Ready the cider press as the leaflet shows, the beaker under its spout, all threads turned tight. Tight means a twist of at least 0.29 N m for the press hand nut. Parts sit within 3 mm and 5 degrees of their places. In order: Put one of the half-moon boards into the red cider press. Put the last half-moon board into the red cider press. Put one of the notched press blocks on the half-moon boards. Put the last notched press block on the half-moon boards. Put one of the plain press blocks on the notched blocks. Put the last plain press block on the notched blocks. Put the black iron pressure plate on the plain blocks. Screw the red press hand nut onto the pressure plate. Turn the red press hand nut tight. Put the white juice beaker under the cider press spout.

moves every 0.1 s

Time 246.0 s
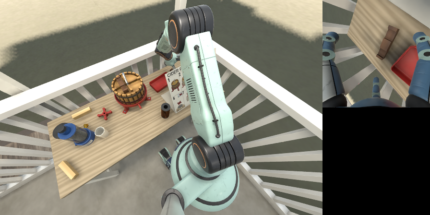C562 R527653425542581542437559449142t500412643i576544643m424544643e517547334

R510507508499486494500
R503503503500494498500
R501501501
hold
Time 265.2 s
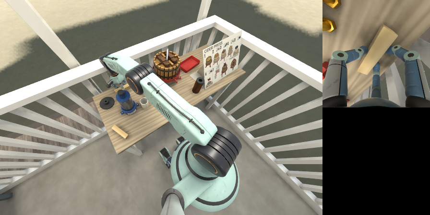C562 R418676386500600500445500583042t500471647i525515646m476514646e477589327

Rt500522490i474485486m526485485
Rt500527488i471482483m528482483
R500499500t500527487i481484487m519483487
R500495500t500525489i493484494m506484495
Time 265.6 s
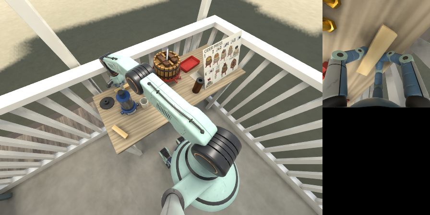C562 R418676386500600500445500583021t500472646i507512640m494512640e477589327

R500488500t500521492i495489496m505488496
R500478500t500518494i498491498m502490498
R500470500t500515495i501493499m499492499
R500470500t500512496i505495501m495494501
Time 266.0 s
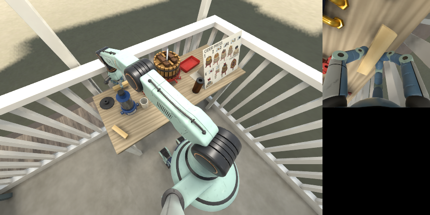C562 R418665386500600500445500583022t500472646i508512641m493513641e478583326

R500477500t500509497i508496502m492496502
R500488499t500507498i510498503m490497503
Rt500505498i510499503m490498503
R500500500i508499502m492498502
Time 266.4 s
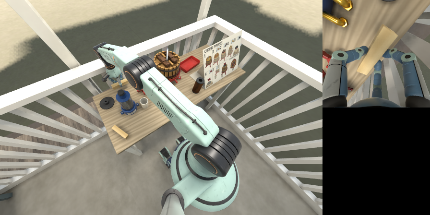C562 R418661386500600500445500583030t500471647i515514644m486513644e478580326

Rt500506498i502497500m498497500
R501499501500501500500t500509497i495494497m505495497
R506496503500506500500t500513496i488491494m512492494
R513491505499514500500t500515495i487491493m513491493
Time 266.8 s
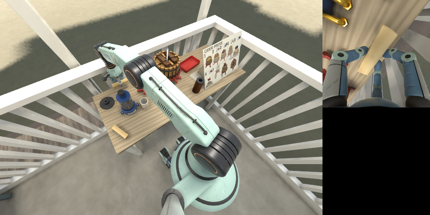C562 R419660387500600500448500585030t500472646i516513643m485513644e479579326

R524485509499524499500i489492495
R533478514499533499500t500514495i497494498m503493498
R537475516499538499500t500511496i504496501m497495501
R539474516499540498500t500508498i507497503m493497503
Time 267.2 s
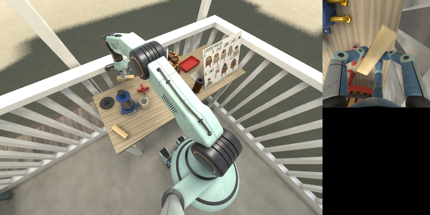C562 R434650393500600498499502600025t500472647i510513642m491513642e486568328

R539474517499541498500t500507498i508498503m492498503
R538474519500542499500t500505499i508498503m491498503
R538473521500543500500t500504499
R538474521500542500500t500503499i504499501m496499501
